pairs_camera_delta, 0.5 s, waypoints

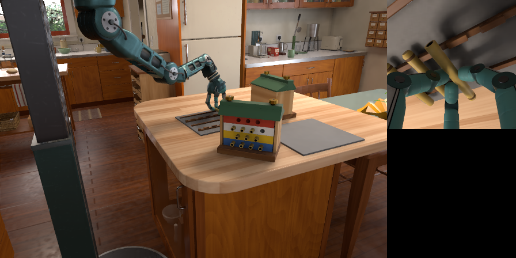R 118 -112 1427, 4 83 56, -85 -27 46, 11, tips 0 -12 148, 16 9 151, -10 6 148. Base. Camera 1377, -3 -93 -37

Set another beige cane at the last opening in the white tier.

position x=-14 y=-12 z=-72 rotation rx=-0.3 ry=+3.7 rz=-0.1 grip=-11 thumb thumb_x=+0 thumb_y=+3 thumb_z=-2 index index_x=-14 index_y=-7 index_z=-7 middle middle_x=+6 middle_y=-3 middle_z=-4
